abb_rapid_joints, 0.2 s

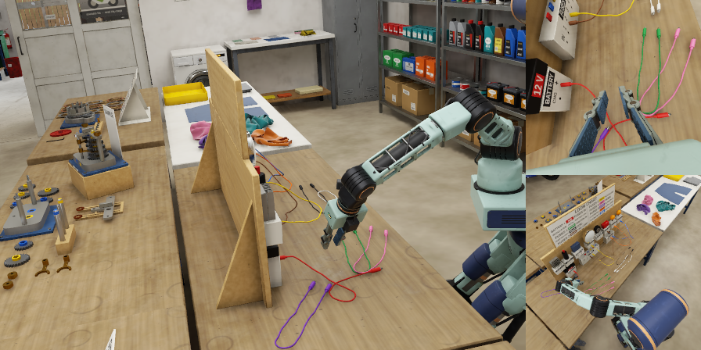R joints -70 56 -40 73 -2 64 100, 534 315 106, 32 -47 -82, -83 -56 -1, 28. Torso joints 293. Base. Camera 365 1752 855, 22 -91 -34, -97 -20 -10
MoveAbsJ [-69.6,55.9,-40.1,73.4,-2.3,63.7,100.0], vmax, fine, tool0;
g_MoveTo 27.6;
Set_torso [293.4];
Set_base [0.0,0.0,0.0];

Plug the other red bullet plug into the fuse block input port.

MoveAbsJ [-68.6,58.7,-40.7,68.0,0.4,71.6,106.2], vmax, fine, tool0;
Set_base [0.0,0.1,0.0];
